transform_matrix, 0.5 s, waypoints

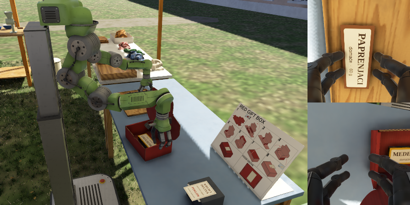R 395 -379 125, 0 0 -100, -17 99 0, 36, tips 18 -26 146, 18 26 147, -18 26 147, -18 -26 146. L 571 385 29, 0 0 -100, -99 -12 0, 54, tips 18 35 146, 18 -35 146, -18 -35 146, -18 36 146. Base. Camera 2 -1298 848, 32 84 -45, 94 -34 3
right matrix: -0.985 -0.170 -0.001 0.395 -0.170 0.985 -0.003 -0.379 0.002 -0.003 -1.000 0.125; gripper: 0.036; thumb: 0.018 -0.026 0.146; index: 0.018 0.026 0.147; middle: -0.018 0.026 0.147; ring: -0.018 -0.026 0.146
left matrix: 0.118 -0.993 0.004 0.571 -0.993 -0.118 -0.002 0.385 0.002 -0.004 -1.000 0.029; gripper: 0.054; thumb: 0.018 0.035 0.146; index: 0.018 -0.035 0.146; middle: -0.018 -0.035 0.146; ring: -0.018 0.036 0.146
base: 0.000 0.000 0.000

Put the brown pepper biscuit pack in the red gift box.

right matrix: -0.985 -0.170 -0.001 0.395 -0.170 0.985 -0.003 -0.380 0.002 -0.003 -1.000 0.125; gripper: 0.037; thumb: 0.018 -0.027 0.146; index: 0.018 0.026 0.146; middle: -0.018 0.027 0.146
left matrix: 0.119 -0.993 0.000 0.567 -0.993 -0.119 0.000 0.385 0.000 0.000 -1.000 0.022; gripper: 0.026; thumb: 0.018 0.021 0.144; index: 0.018 -0.016 0.142; middle: -0.018 -0.016 0.142; ring: -0.018 0.015 0.142
